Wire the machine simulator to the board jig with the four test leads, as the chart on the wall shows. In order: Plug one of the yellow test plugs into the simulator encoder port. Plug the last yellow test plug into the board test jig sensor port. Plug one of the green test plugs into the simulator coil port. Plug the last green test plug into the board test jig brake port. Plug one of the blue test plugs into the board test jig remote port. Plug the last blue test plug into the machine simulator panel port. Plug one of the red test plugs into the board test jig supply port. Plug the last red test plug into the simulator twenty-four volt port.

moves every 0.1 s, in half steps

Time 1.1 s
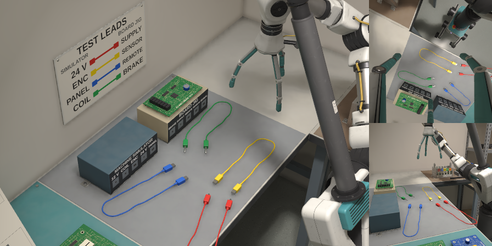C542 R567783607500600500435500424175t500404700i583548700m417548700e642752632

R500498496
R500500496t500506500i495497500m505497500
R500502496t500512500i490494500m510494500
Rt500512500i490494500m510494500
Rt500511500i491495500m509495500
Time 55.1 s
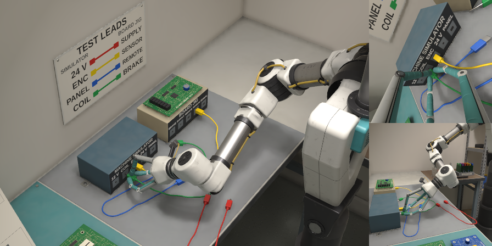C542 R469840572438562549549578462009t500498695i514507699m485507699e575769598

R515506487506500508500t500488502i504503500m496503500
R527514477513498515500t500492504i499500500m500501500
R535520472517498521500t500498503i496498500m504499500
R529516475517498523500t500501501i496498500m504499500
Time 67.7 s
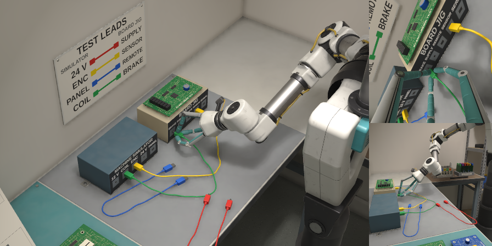C542 R505840620439565546550576459013t500495697i514509699m486510699e621753623

R517508483510500510500t500496501i503502500m497502500
R531516475519500519500t500497503i498498500m501498500
R535518470523498523500t500499502i496497500m503497500
R531516475521498523500t500497501i496497500m503497500
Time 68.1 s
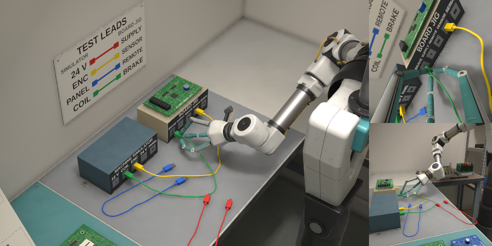C542 R509841617433553552542585468014t500489700i512508699m487508699e624758620

R519510483515498515500i496497500m503497500
Ri496497500m503497500
Ri496497500m504498500
R500498496i496497500m504498500
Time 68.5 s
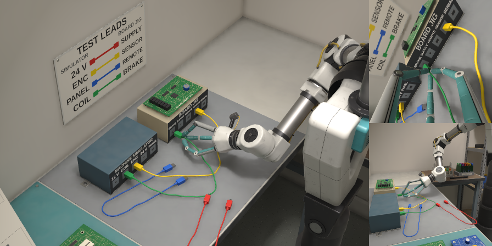C542 R511842616430547554537588472008t500488700i507504699m491505699e626761618

Ri496497500m504498500
Ri496498500m504498500
R498494498i495498500m504498500
R494492502i495497500m505498500
R490490504i494497499m506497499
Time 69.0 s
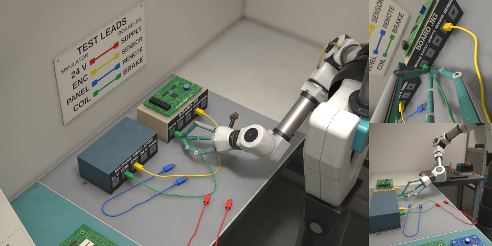C542 R511842616430547554538588472004t500488700i505503701m493504700e626761618

R486492509i497499499
R484492511t500503499i493496497m506497497
R483490513t500514495i480488490m519489491
R481490513t500525489i466479480m533480481
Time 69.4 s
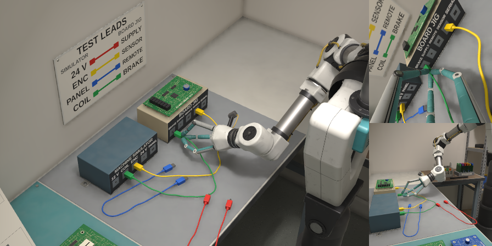C542 R510841617430547553538588472001t500491698i504504700m495504700e625761618

R479490515t500524489i465478479m534480480
R477492517t500517493i471481484m527484485
R475490519t500510497i478485489m521487490
R473488521t500505499i485488493m514491494
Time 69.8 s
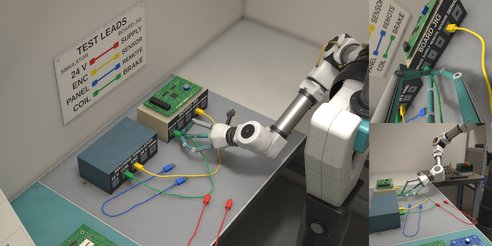C542 R508841618430548553538588472000t500495697i503505700m495504699e624761618

R473486519
Rt500505499i484487493m515490493
Rt500505498i483486492m517488492
Rt500506498i481484491m518487491
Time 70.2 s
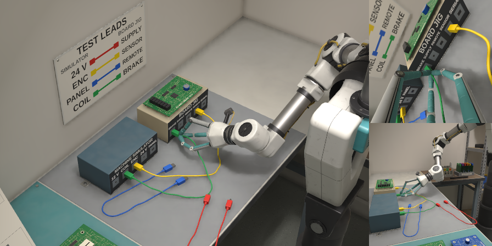C542 R507841619430548553538588471000t500496696i503507700m495505700e624760619

Rt500507497i480483490m520486490
Rt500508497i479483490m521485490
Rt500509497i477482489m522485489
R488490505t500510496i476481488m524484488
R494494500
R498496496t500505498i484486492m516488492
R502496494t500495501i500495497m501497497
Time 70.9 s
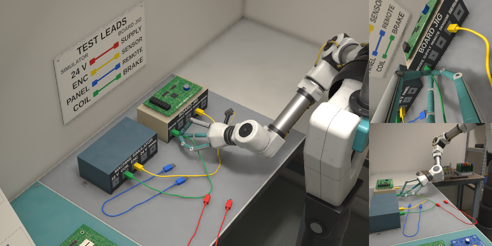C542 R507841619430548553538588472000t500496696i503506700m495505700e624761618

R502496494t500488503i511502500m491504500
R502494492t500486503i513504500m489505500e500492504
Rt500488503i512505501m490504500e490482510
Rt500497501i504502500m496502500e479472517
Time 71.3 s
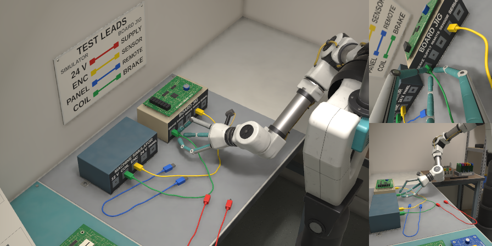C542 R508841618430547554537588472023t500481700i515509699m485509699e623760619

Rm500499500e471468519
Rm501499500e467464520
R502496496t500497499i502501500m498501500e467466516
R505480484500506500500i503502500m497502500e475476511
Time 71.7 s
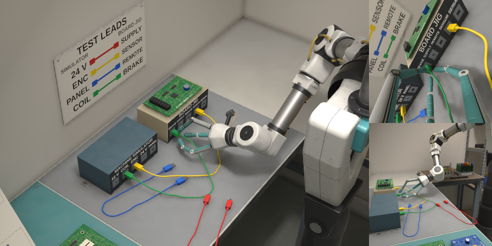C542 R508841618430547554537588472025t500481700i516509699m484509699e617755622

R507462470498514498500t500497500
R502456454494532494500
R495460446492548492500
R487468439488560491500
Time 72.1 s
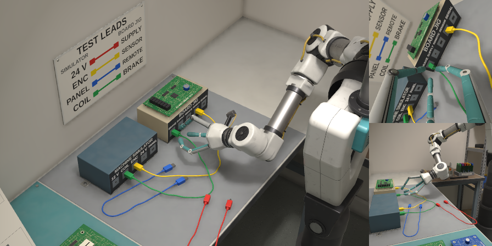C542 R509835612440550563534587463031t500478700i519511699m481511699e610756620

R483474439488564491500
R483478437486564491500e393556435
R483482441486562493500e393542435
R484486449488554495500e411530442
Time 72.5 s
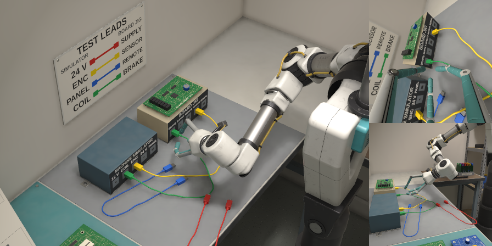C542 R508832602470559575520581445031t500478700i519511699m481511699e591767609

R486488461490544496500
R486492463490536496500e427488471
R488494467490538498500e397430491
R484492465490546498500e379404490
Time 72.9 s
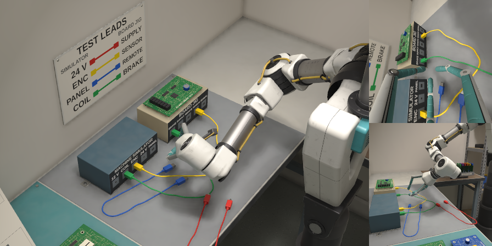C542 R507831595491564576507577436031t500478700i519511699m481511699e576765603

R482492461488556499500e385412473
R482494453484562501500e406440460
R482496449482564503500e426460457
R482500451482564505500e440468459
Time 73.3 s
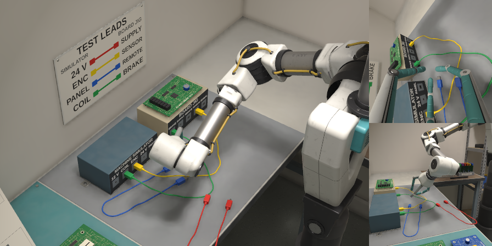C542 R505831588517570570482572432031t500478700i519511699m481511699e558753596

R482504453482564505500e446468463
R482508457484564507500e452466466
R484514459484564509500e459466470
R484520461486564511500e469468475
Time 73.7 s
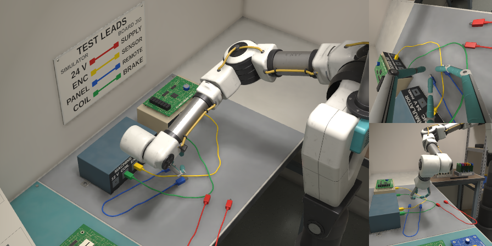C542 R503833579538577551453564439031t500478700i519511699m481511699e549747589

R486526465489558513500e473472479
R489534473492542508500e477480479
R493534482496524506500e483488483
R497524488e489494488
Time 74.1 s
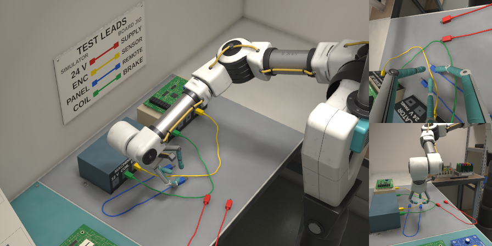C542 R502839573546581535434558452031t500478700i519511699m481511699e544743585

R500508494498504502500
hold
hold
hold
